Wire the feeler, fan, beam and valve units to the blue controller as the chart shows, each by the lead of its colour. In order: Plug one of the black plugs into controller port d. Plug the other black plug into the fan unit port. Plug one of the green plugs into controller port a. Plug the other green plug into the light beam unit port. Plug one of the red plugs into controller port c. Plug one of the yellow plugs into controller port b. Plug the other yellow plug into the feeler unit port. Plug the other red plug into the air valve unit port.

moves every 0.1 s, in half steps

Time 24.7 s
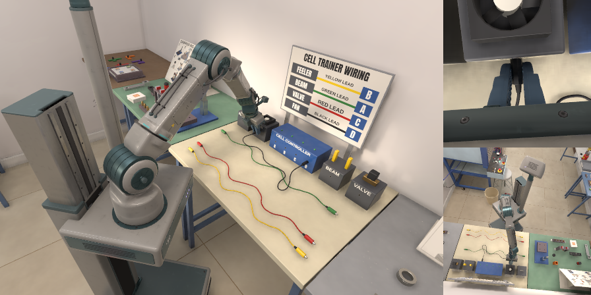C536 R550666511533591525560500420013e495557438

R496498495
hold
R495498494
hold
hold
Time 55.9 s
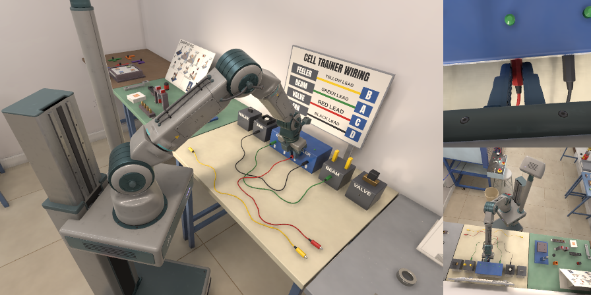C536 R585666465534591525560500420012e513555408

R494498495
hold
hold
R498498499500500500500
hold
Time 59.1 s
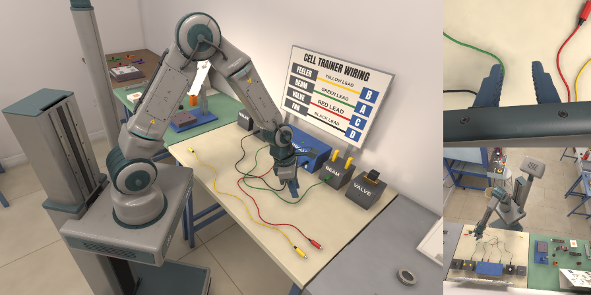C536 R569654400540591487469500405034e488533405

R483508407499540502500
R483510407499538502500
R484512405500538500500
R484516405500540500500
R485522411499538502500
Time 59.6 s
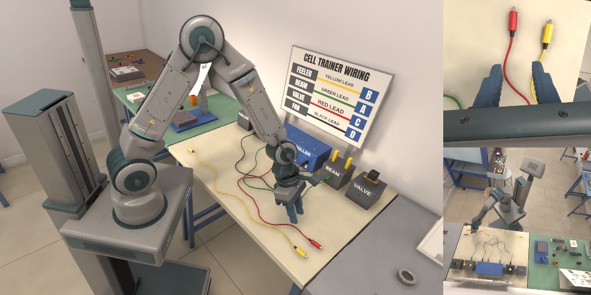C536 R564657373532591473435500424034e491535404

R488526420499536502500
R491530438500528500500
R497530458500520500500
R499520482
hold
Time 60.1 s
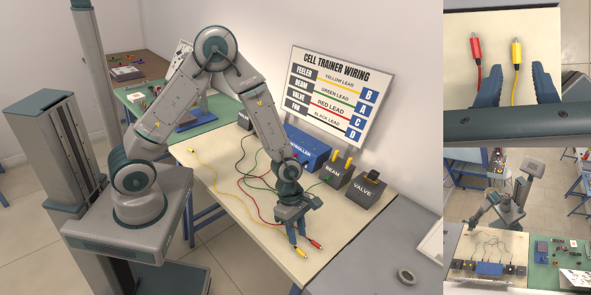C536 R563663361526591468422500437034e498540403

hold
hold
R509518492498504499500
R515538484498506499500
R517548480498506499500
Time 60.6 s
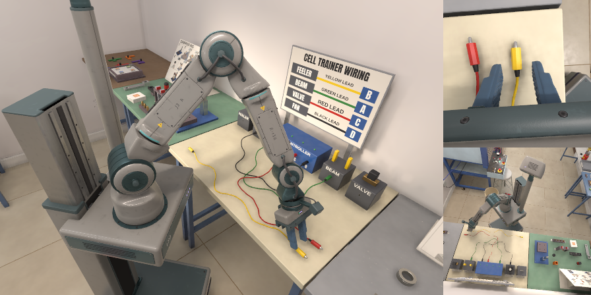C536 R564667360526591467421500439034e502543404

R516546482500506497500
R511534486
R509524492
R504512495
hold
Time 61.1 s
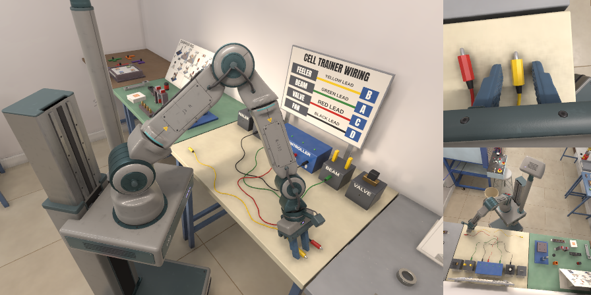C536 R567675357526590466419500441034e509549404

R500502500500500500466
hold
hold
hold
hold
hold
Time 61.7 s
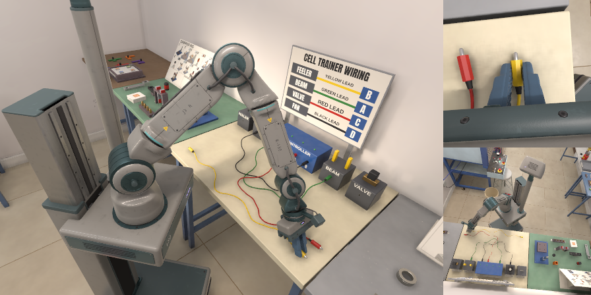C536 R567675356526590465419500441012e509549404

R501478508500492500500
R501456521500486500500
R498444546500476500500
R498450569500468500500
R501458588500464500500
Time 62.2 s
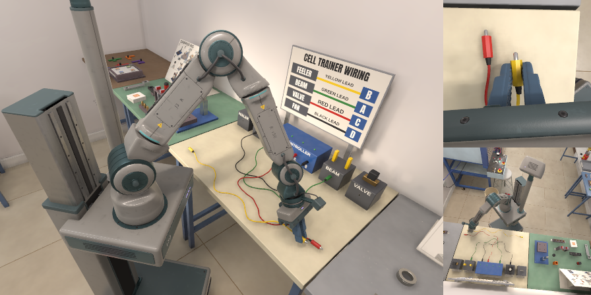C536 R567665365531590470430500429012e500541404

R499468594500462500500
R496476598500462500500
R498482599502462501500
R497486600502462501500
R500488600500462500500
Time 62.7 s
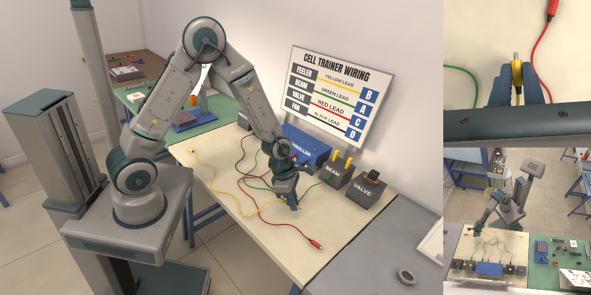C536 R567659391539591482458500409012e490536408

R498492602500462500500
R498492602500462500500
R498494599500462500500
R497496600500462500500
R498500602503462500500
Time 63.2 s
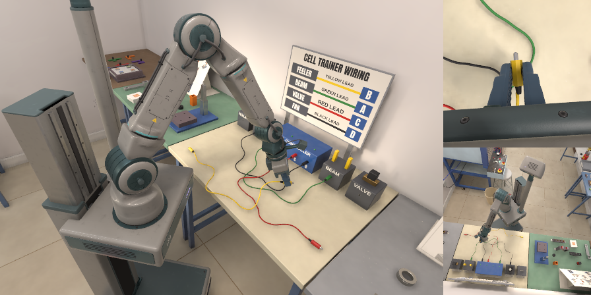C536 R566658417542590496491500400012e487535411

R498500602503462500500
R500502600500462500500
R500502603500462500500
R501506601500462500500
R504508598500462500500
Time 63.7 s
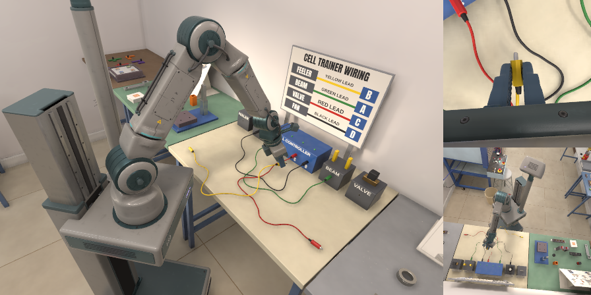C536 R566658443541591510525500403012e490537413

R504510598500462500500e537524498
R505514599502462501500e542528497
R511518591503464500500e546534502
R513522582501468498500e546538505
R517524560500476500500e542538504
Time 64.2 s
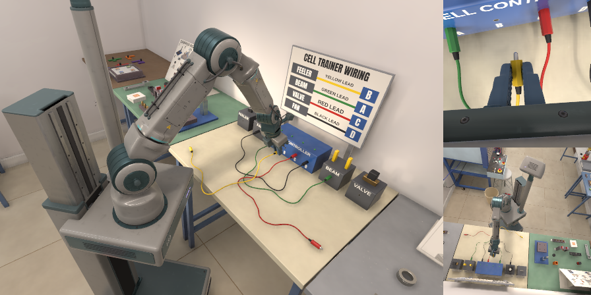C536 R568662466536591522552500415012e501545414

R518524539500484500500
R511516518
R502506507501496498500
hold
hold
